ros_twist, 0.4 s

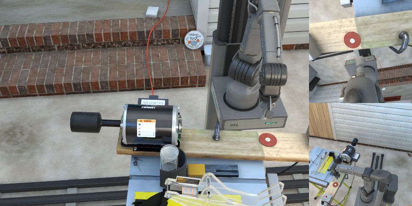R 407 -23 1048, -1 0 -100, 0 -100 0, 40. Base. Camera 1394 -444 2090, -72 3 -69, 6 100 -2

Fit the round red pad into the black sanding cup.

twist: {linear: {x: 0.046, y: 0.057, z: -0.129}, angular: {x: 0.00, y: 0.00, z: 0.00}}
gripper: {position: 0.040}
cmd_vel: {linear: {x: 0.000, y: 0.000}, angular: {z: 0.000}}
